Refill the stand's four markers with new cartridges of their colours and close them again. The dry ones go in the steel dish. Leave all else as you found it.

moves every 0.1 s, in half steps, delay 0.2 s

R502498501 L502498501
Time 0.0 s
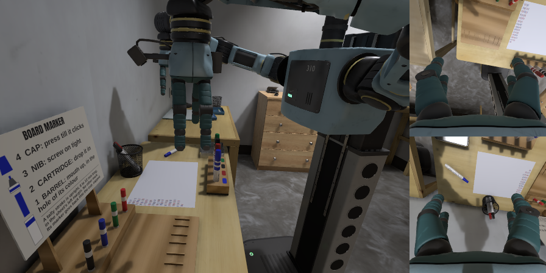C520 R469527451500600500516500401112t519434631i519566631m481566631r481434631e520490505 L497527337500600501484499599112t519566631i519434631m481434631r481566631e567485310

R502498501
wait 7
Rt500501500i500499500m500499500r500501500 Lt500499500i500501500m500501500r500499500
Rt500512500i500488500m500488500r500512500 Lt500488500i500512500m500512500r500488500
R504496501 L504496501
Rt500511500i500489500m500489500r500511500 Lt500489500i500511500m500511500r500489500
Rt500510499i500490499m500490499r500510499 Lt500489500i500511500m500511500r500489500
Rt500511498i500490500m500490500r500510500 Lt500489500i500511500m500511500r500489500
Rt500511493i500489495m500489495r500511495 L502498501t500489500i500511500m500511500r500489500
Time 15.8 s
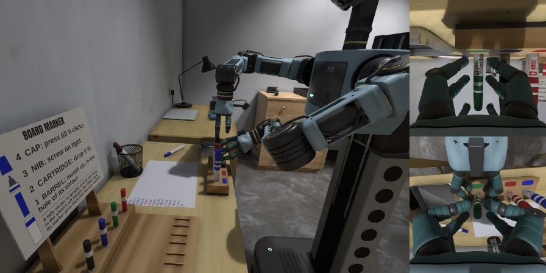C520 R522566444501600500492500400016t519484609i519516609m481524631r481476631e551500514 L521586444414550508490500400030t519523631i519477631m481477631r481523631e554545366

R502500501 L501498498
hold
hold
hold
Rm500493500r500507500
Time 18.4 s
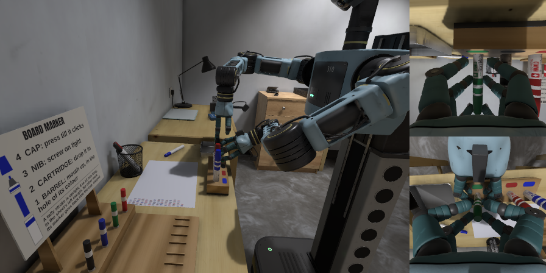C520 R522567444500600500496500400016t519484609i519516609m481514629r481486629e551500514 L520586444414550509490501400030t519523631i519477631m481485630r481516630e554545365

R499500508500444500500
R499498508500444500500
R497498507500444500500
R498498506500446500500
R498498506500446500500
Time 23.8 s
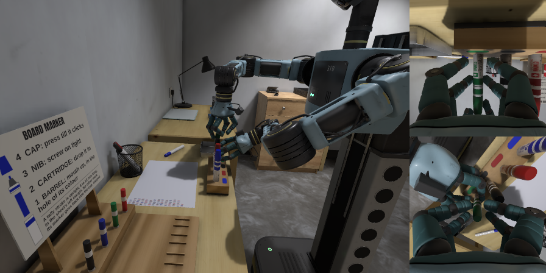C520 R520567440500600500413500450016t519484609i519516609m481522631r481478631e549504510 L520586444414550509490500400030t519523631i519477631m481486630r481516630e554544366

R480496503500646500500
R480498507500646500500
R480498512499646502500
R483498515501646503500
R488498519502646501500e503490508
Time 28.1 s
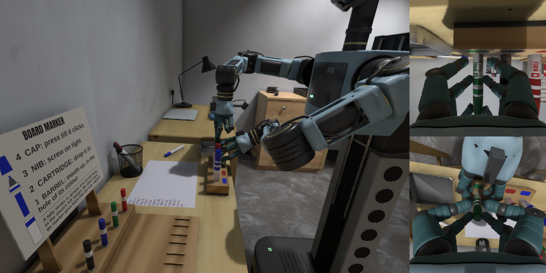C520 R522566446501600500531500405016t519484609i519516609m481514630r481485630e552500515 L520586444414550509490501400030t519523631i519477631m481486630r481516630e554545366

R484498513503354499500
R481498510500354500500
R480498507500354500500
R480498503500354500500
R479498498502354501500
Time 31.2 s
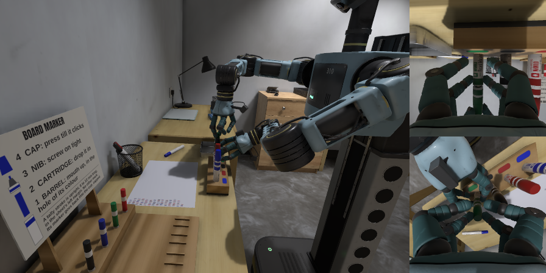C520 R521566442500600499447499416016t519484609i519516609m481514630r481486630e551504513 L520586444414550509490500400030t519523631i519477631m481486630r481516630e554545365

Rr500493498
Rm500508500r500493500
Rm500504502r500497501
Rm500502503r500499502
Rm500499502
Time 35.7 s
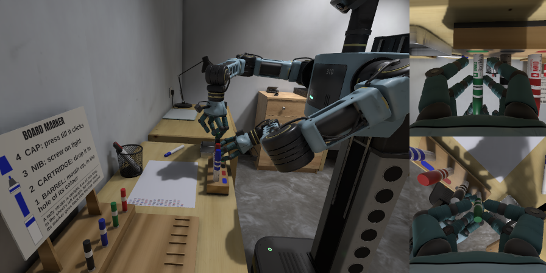C520 R514566440501600501421500561016t519484609i519516609m481515630r481486630e549503507 L520586444414550509490501400030t519523631i519477631m481486630r481516630e553545365

R527498496501354498500e501494503
R527496502501354498500
R527494507501354498500
R525492512501356498500
R520492514501364498500
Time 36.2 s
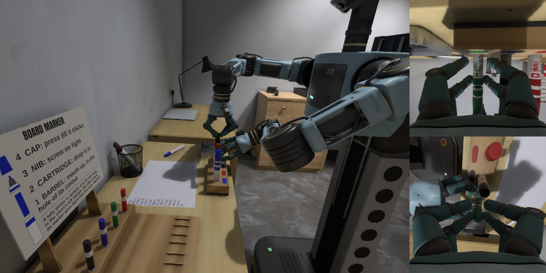C520 R519566440500600503407501464016t519484609i519516609m481515630r481486630e549503508 L520586444414550509490501400030t519523631i519477631m481486630r481516630e554545365

R514494512501402498500
R509496506503444499500
hold
hold
hold
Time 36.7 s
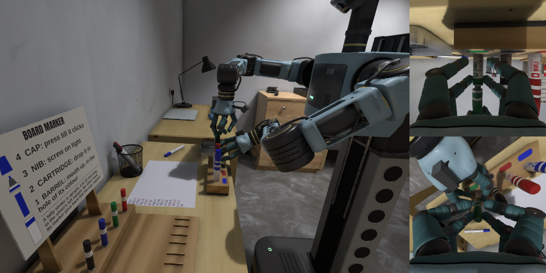C520 R522565442499600503446502416016t519484609i519516609m481515630r481486629e550503511 L520586444414550509490500400030t519523631i519477631m481486630r481516630e554545365

R502498501500502500500
hold
hold
hold
R501500498 Lm500495500r500505500
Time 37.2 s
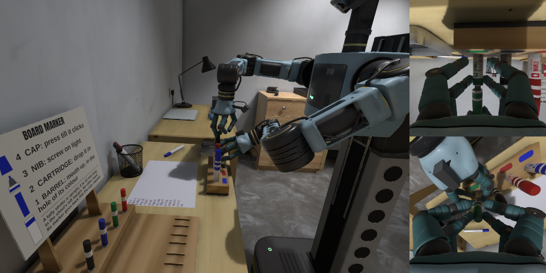C520 R522565442499600503447502415016t519484609i519516609m481515630r481486629e550503511 L520586444414550509490500400030t519523631i519477631m481486630r481516630e554545365

Lm500492499r500509500
Lm500494498r500508499
Lm500492499r500508500
Lm500496501r500502500
Lm500498502r500499501
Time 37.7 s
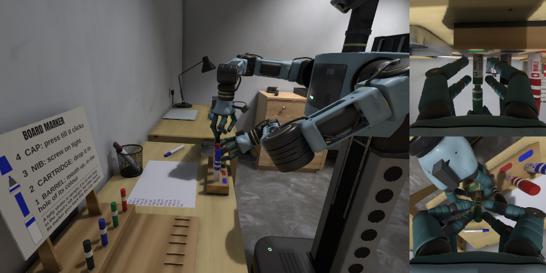C520 R522565442499600503447502416016t519484609i519516609m481515630r481486629e550503511 L520586444414550509490501400030t519523631i519477631m481479629r481524630e554545365

hold
Lr500498501
Lm500501501
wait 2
R502486501 Le502490501
R504474501
R504456500
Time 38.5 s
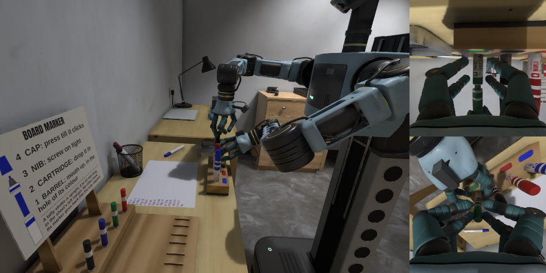C520 R522565442499600503447502416016t519484609i519516609m481515630r481486629e550503511 L520586444414550509490501400030t519523631i519477631m481477631r481523631e554545365

R504450500 L503498499
R501452498500504500500 L502488501
R496462500500510500500 L502478501
R481468503498520499500 L504474501
R467470506498528499500 L504474501499500502500
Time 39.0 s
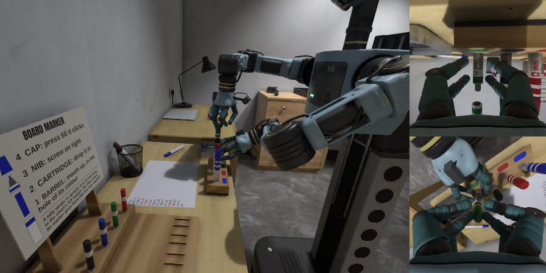C520 R522556442499600503445502417016t519484609i519516609m481515630r481486629e550498511 L520585444414550509490501400030t519523631i519477631m481477631r481523631e554544366

R442466516498536499500
R423462521498542499500
R410460526497546501500 L501496498
R407462528497548501500
R412468527499544502500
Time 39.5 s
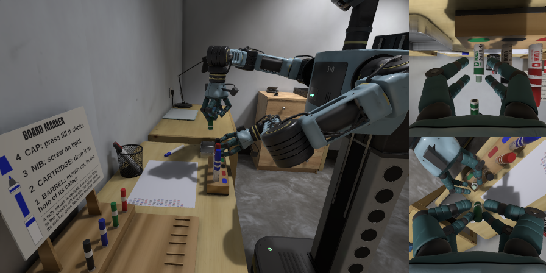C520 R510549445501600501426502433016t519484609i519516609m481515630r481486629e550496509 L521582444414550509490500400030t519523631i519477631m481477631r481523631e553543366

R419474524499540502500 L503498499
R431480522499534502500
R441484518499528504500
R457488515499520504500
R470492510499514502500
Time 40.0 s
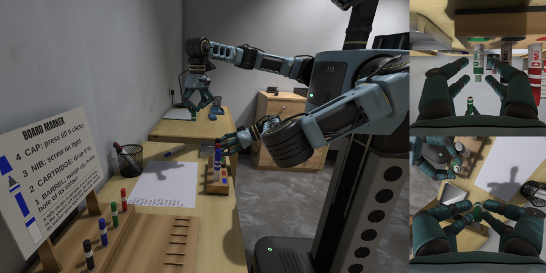C520 R495544450501600500411501454016t519484609i519516609m481515630r481486629e548495504 L520581444414550509490500400030t519523631i519477631m481477631r481523631e553543366

hold
hold
hold
R502498501501500503500
hold
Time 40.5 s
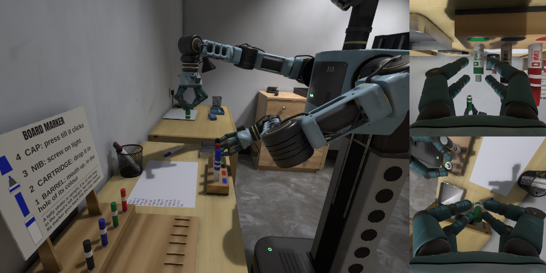C520 R489543451501600500408501461016t519484609i519516609m481515630r481486629e548495500 L521581444414550509490500400030t519523631i519477631m481477631r481523631e553543366

hold
hold
R503500499
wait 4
Lm500503501r500497501
Lm500507498r500493498
Lm500507498r500493498
Lm500507498r500493498
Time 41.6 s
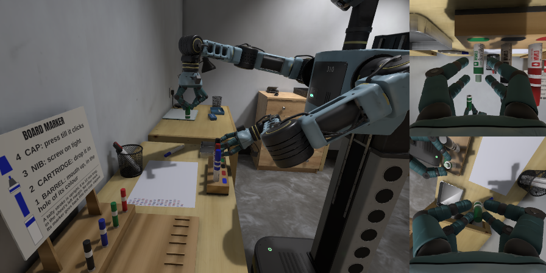C520 R489543451500600500408500461016t519484609i519516609m481515630r481486629e548495500 L521581444414550509490500400030t519523631i519477631m481478631r481522631e553543366

Lm500507498r500493498
Lm500507498r500493498
Lm500507497r500493497
Lm500507497r500493497
hold
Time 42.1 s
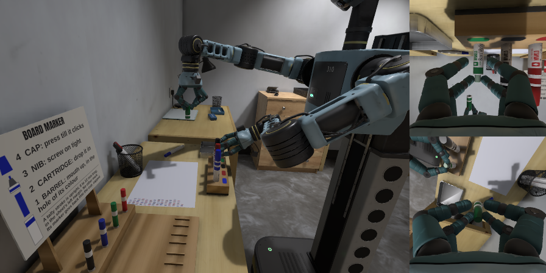C520 R489543451500600500408500461016t519484609i519516609m481515630r481486629e548495500 L521581444414550509490500400030t519523631i519477631m481487629r481513629e553543366

hold
L503486499
L503468499
L500442500
L500420500
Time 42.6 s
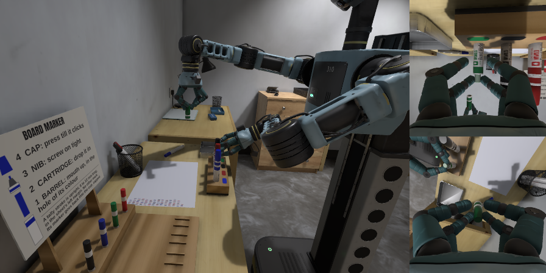C520 R489543451500600500408500461016t519484609i519516609m481515630r481486629e548495500 L521581444414550509490500400030t519523631i519477631m481488629r481512628e553543366

L500410500
L502410501500500500500
L502426501498502499500e484468502
L503444499498506499500
L503464499495514496500
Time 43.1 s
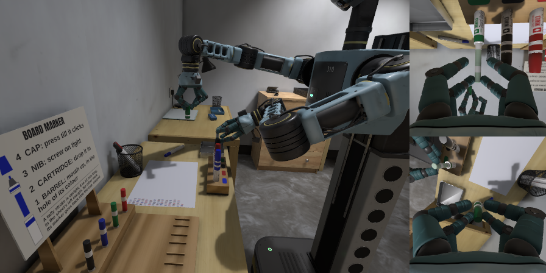C520 R489543451500600500408500461016t519484609i519516609m481515630r481486629e548495500 L520565444414550509490500401030t519523631i519477631m481488629r481512628e550539365

L500478500494522493500
L500488506491532490500
L499494513490540487500
L502502522488546487500
L502506533487548484500
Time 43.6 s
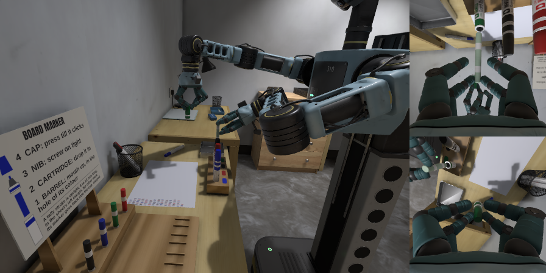C520 R489543451500600500408500461016t519484609i519516609m481515630r481486629e548495501 L520559445419555520473496404030t519523631i519477631m481488629r481512628e548532360

L501512541487548484500
L499516547487548484500
L498520549487548484500
L498522549487550484500
L495524550488550482500
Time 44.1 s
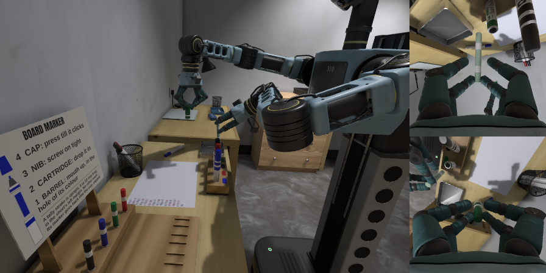C520 R489543451500600500408500461016t519484609i519516609m481515630r481486629e548495501 L520561453434565537446493416030t519523631i519477631m481488629r481512628e547529357

L493526549490550483500
L493528551490548483500
L493532551489548485500
L493534549487546484500
L492534546488544487500
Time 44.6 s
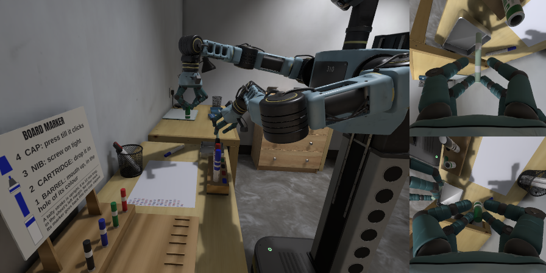C520 R489543451500600500408500461016t519484609i519516609m481515630r481486629e548495501 L519568465460577551418495443030t519523631i519477631m481488629r481512628e546525361

L493528540490538487500
L496522533493530491500
R503498499 L497516523496522494500
L499510514498514495500
hold
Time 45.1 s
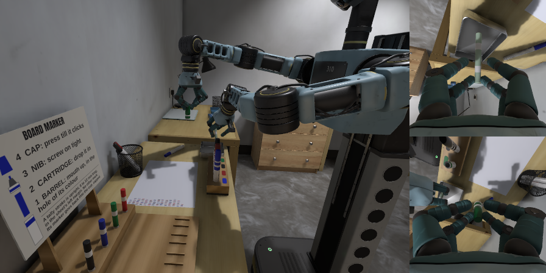C520 R489543451500600500408500461016t519484609i519516609m481515630r481486629e548495501 L518574473480583553406499466030t519523631i519477631m481488629r481512628e545524369

hold
hold
L503500499
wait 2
L503510499
L503522499499500502500
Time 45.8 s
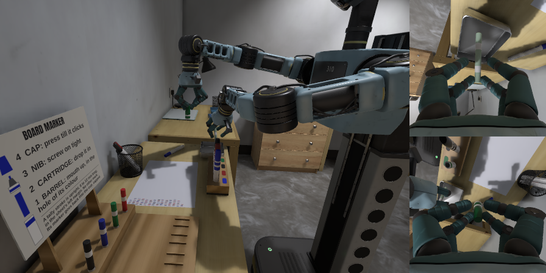C520 R489543451500600500408500461016t519484609i519516609m481515630r481486629e548495500 L518574474483583553405501469030t519523631i519477631m481488629r481512628e545524370

L501538498
L501546498
L500544506
L498536516
L492528531
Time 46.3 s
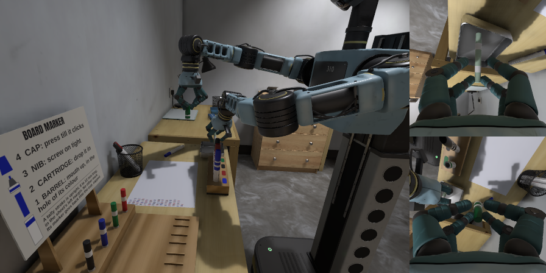C520 R489543451500600500408500461016t519484609i519516609m481515630r481486629e548495500 L518582474483583553405500469030t519523631i519477631m481488629r481512628e546528371

L489526543
L487532549
L487538549
L487542544
L490542537
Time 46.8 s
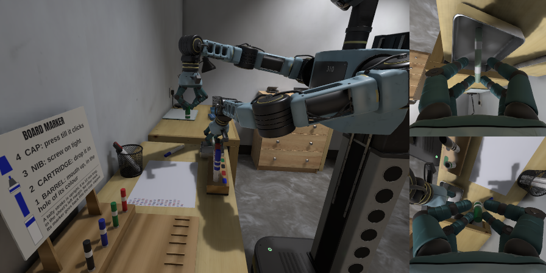C520 R489543451500600500408500461016t519484609i519516609m481515630r481486629e548495500 L515588482483583553405500469030t519523631i519477631m481488628r481512628e548531381

L493536527
L495526517
L499514508
hold
hold
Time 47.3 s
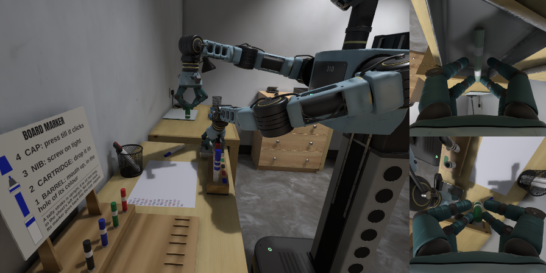C520 R489543451500600500408500461016t519484609i519516609m481515630r481486629e548495500 L513595488483583553405500469030t519523631i519477631m481488628r481512628e551533389

hold
Lm500497499r500503499
hold
hold
Lm500497500r500503500
Lm500493502r500507502
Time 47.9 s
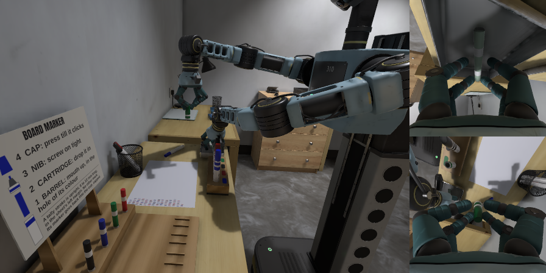C520 R489543451500600500408500461016t519484609i519516609m481515630r481486629e548495500 L513596488483583553405500469030t519523631i519477631m481486627r481514627e551533390

Lm500493502
Lm500495502
Lr500503501
Lm500498501r500502501
Lr500501501
Lm500499501r500501501
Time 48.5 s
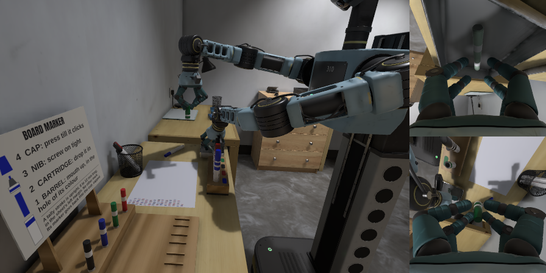C520 R489543451500600500408500461016t519484609i519516609m481515630r481486629e548495500 L513596488483583553405500469030t519523631i519477631m481478631r481522630e551533390

Lm500499501r500501501
Lr500501501
hold
L503494499
L503484499
L501478496501496503500
L503474493503490503500e489486485
L502472484506482507500e483484472
L503464471508476507500
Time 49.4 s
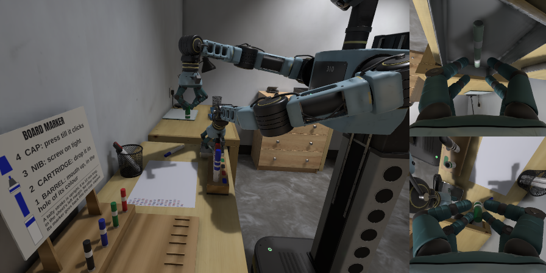C520 R489543451500600500408500461016t519484609i519516609m481515630r481486629e548495500 L513593488482583553405499468030t519523631i519477631m481478631r481523631e551533389

L498452450507472509500
L495436427507470509500
L489426409509470510500
L483422396507472509500
L478424388508474507500
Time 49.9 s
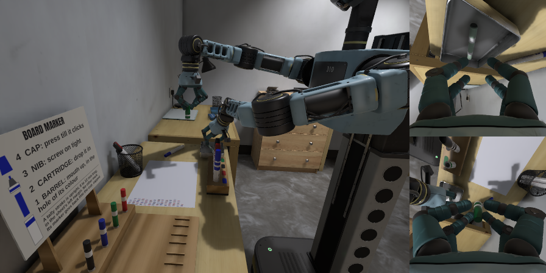C520 R489543451500600500408500461016t519484609i519516609m481515630r481486629e548495500 L512583477466578552414495450030t519523631i519477631m481478631r481523631e546528375

L473428384506474507500
L469434382506476507500
L466442379506476507500
L463450377505476509500
L460456374505476509500
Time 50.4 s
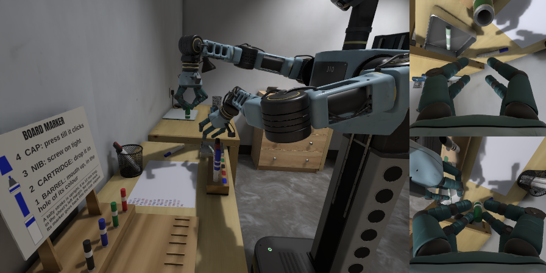C520 R489543451500600500408500461016t519484609i519516609m481515630r481486629e548495500 L506568454452574548424494435030t519523631i519477631m481478631r481523631e547524353

L455464375505476509500
L453472374505474509500e540480410
L452482373506472507500e546486417
L450492372505472509500e547488426
L447502373505470509500
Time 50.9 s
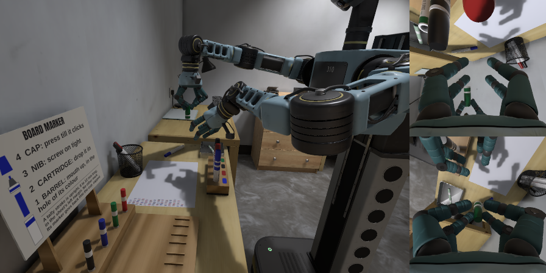C520 R489543451500600500408500461016t519484609i519516609m481515630r481486629e548495500 L498562431441569543436493424030t519523631i519477631m481478631r481523631e553521336

L448510376507470509500
L448516378507468509500
L448524378507468509500
L448530378506468511500
L449534380506468511500
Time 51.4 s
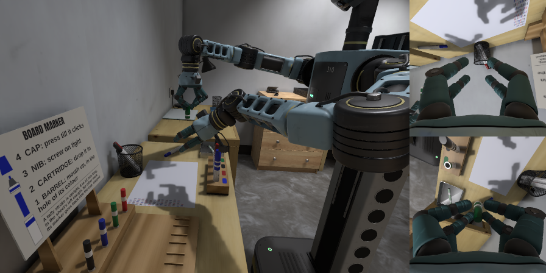C520 R489543451500600500408500461016t519484609i519516609m481515630r481486629e548495500 L487563405430563532454494412030t519523631i519477631m481478631r481523631e563520322

L451538379506468511500
L453538380507470509500
L453540380507470509500
L454538378507470509500
L459538382507472509500
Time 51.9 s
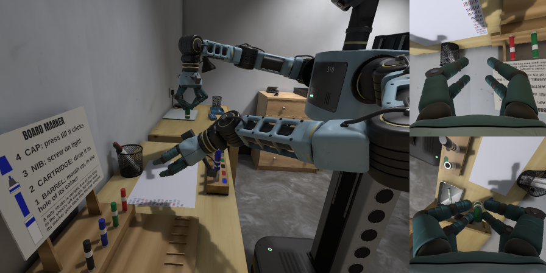C520 R489543451500600500408500461016t519484609i519516609m481515630r481486629e548495500 L476570380420557519474496403030t519523631i519477631m481478631r481523631e572523315

L461534388505474509500
L468530401503480508500
L473524416502484505500e504504500
L482516437502488505500e502502501
L487510456
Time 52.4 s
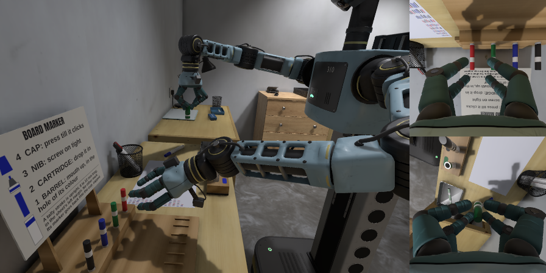C520 R489543451500600500408500461016t519484609i519516609m481515630r481486629e548495500 L468577356414551507492499400030t519523631i519477631m481478631r481523631e576526313

L494506476501494503500
hold
L501500498
hold
L502498501
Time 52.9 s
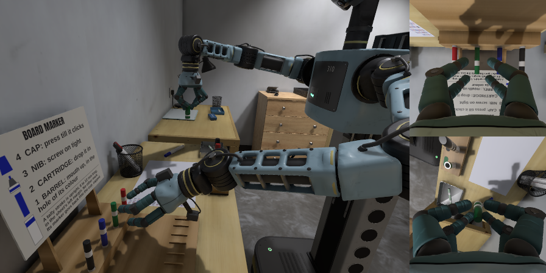C520 R489543451500600500408500461016t519484609i519516609m481515630r481486629e548495500 L465579348413550503497500400030t519523631i519477631m481478631r481523631e577526313

hold
hold
hold
hold
hold
L502496505
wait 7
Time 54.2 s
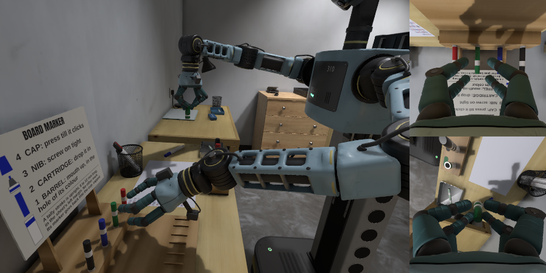C520 R489543451500600500408500461016t519484609i519516609m481515630r481486629e548495500 L465579349413550503497500400030t519523631i519477631m481478631r481523631e577526313

L494502504
L483506504
L472512506
L465516507
L467514506
L476508506498500499500
L488504504
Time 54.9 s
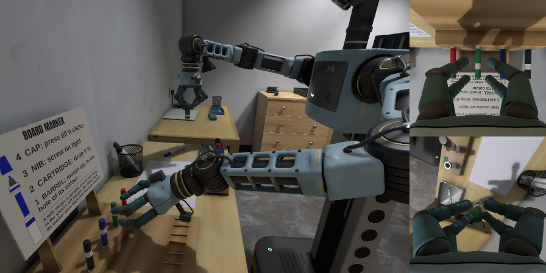C520 R489543451500600500408500461016t519484609i519516609m481515630r481486629e548495500 L460582349413550503497500400030t519523631i519477631m481478631r481523631e572528317

hold
L501498503500500500500
L502498501
hold
L502498501
Lm500510500r500492501
